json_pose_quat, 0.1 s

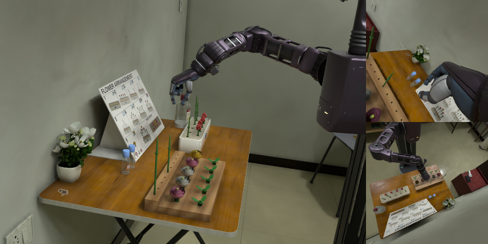R 561 -145 263, 8 1 -100, 99 15 8, 9, tips 12 24 104, 13 54 106, 6 37 62, -8 33 55, -18 33 50. Base. Camera 559 1144 616, -1 -95 -31, -100 -1 7
{"arm": {"position": [0.561, -0.145, 0.263], "rotation": [0.027, 0.651, 0.758, 0.030], "gripper": 0.009, "thumb": [0.012, 0.024, 0.104], "index": [0.013, 0.054, 0.106], "middle": [0.006, 0.037, 0.062], "ring": [-0.008, 0.033, 0.055], "little": [-0.018, 0.033, 0.050]}, "base": [0.000, 0.000, 0.000]}

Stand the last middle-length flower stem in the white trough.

{"arm": {"position": [0.572, -0.091, 0.241], "rotation": [0.028, 0.651, 0.758, 0.032]}}
